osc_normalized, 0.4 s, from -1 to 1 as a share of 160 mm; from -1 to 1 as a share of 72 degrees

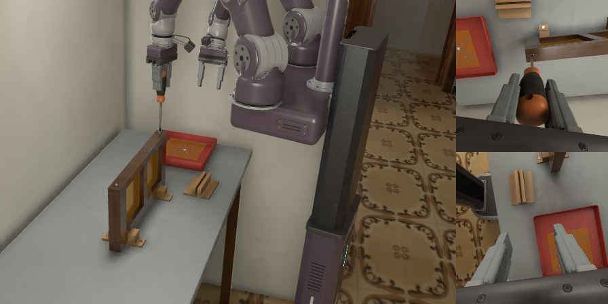R 387 -272 313, -8 42 -91, 98 19 0, 57. L 441 -32 370, 0 0 -100, 9 100 0, 33. Base. Camera -326 1354 928, 32 -84 -44, -92 -39 8

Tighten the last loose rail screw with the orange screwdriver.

[0.000, 0.000, 0.000, 0.000, 0.000, 0.000, -0.20, 0.000, 0.003, -0.001, -0.001, -0.004, -0.695, 1.00, 0.000, 0.000, 0.000]
